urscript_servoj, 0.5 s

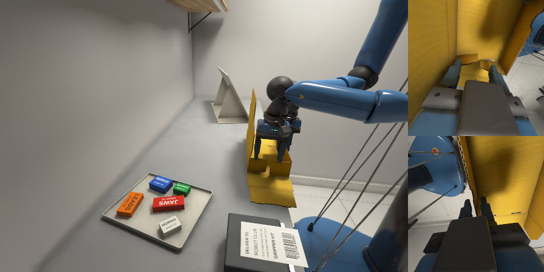R joints -27 4 87 1 -94 -63, 408 -43 38, -5 0 -100, 100 0 -5, 24. L joints -16 10 86 -1 -95 -74, 485 98 73, 2 1 -100, -100 0 -2, 65. Torso joints 786. Base. Camera 595 693 423, 16 -89 -44, -98 -18 0
servoj([-0.4682, 0.0751, 1.5159, 0.0230, -1.6368, -1.1054]) # right
rq_move(190) # right
servoj([-0.2873, 0.1799, 1.4935, -0.0124, -1.6607, -1.2888]) # left
rq_move(79) # left
set_torso([0.786])
set_base([0.000, 0.000, 0.0000])

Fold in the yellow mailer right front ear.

servoj([-0.4460, 0.0473, 1.6561, 0.0277, -1.7275, -1.1198]) # right
rq_move(201) # right
servoj([-0.2830, 0.1888, 1.4398, 0.0022, -1.6381, -1.2944]) # left
rq_move(76) # left
set_torso([0.785])
set_base([0.000, 0.000, -0.0001])
